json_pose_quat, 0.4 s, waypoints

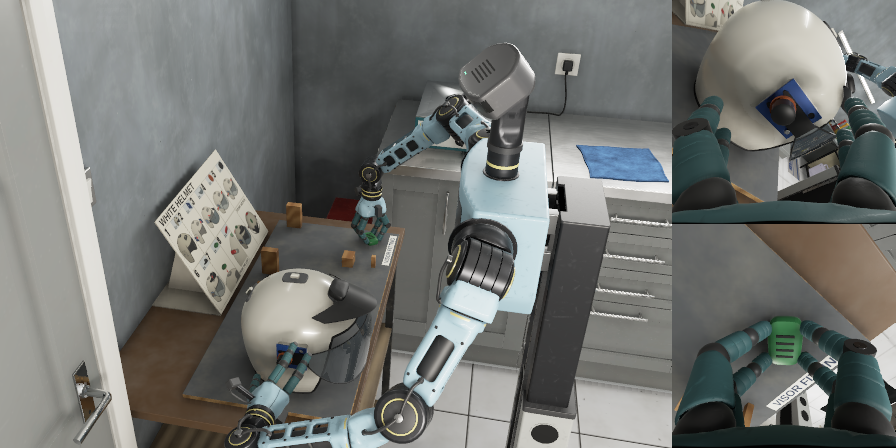R 387 -544 31, 1 0 -100, -78 -63 -1, 25, tips 19 -19 130, 19 22 131, -19 22 131, -19 -20 130. L 448 185 140, -1 -100 0, -62 0 78, 112, tips 19 66 131, 19 -66 131, -19 -66 131, -19 66 131. Base. Camera 99 1280 1189, 18 -84 -52, -98 -21 1
{"right": {"position": [0.387, -0.544, 0.031], "rotation": [0.003, -0.903, 0.430, -0.001], "gripper": 0.025, "thumb": [0.019, -0.019, 0.130], "index": [0.019, 0.022, 0.131], "middle": [-0.019, 0.022, 0.131], "ring": [-0.019, -0.020, 0.130]}, "left": {"position": [0.448, 0.185, 0.140], "rotation": [0.667, 0.667, -0.237, 0.231], "gripper": 0.112, "thumb": [0.019, 0.066, 0.131], "index": [0.019, -0.066, 0.131], "middle": [-0.019, -0.066, 0.131], "ring": [-0.019, 0.066, 0.131]}, "base": [0.000, 0.000, 0.000]}

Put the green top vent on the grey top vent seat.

{"right": {"position": [0.418, -0.421, 0.122], "rotation": [-0.003, -0.929, 0.343, 0.136], "gripper": 0.010, "thumb": [0.019, 0.001, 0.123], "index": [0.019, -0.008, 0.117], "middle": [-0.019, -0.007, 0.118], "ring": [-0.019, 0.007, 0.119]}, "left": {"thumb": [0.019, 0.065, 0.132]}}
